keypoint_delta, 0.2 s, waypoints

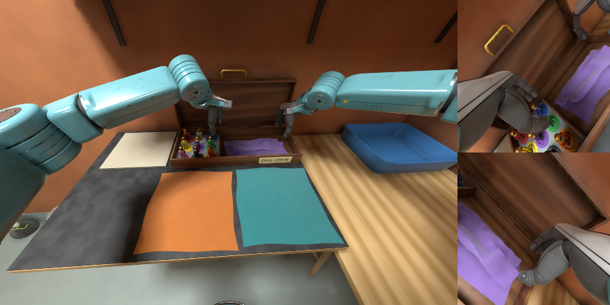R 208 337 496, -1 100 6, -18 -6 98, 50, tips 15 14 124, 21 78 125, 4 80 125. L -45 293 453, 1 100 7, -21 7 -97, 50, tips 15 -14 124, 21 -79 125, 4 -79 125. Base. Head -3 43. Camera 427, 0 68 73, 100 0 0

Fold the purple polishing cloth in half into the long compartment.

R502504498500500502500502493t500501500i500501500m500500500 L524515511503499496495501497t500500500i500500500m500501500 B500500500 E500499
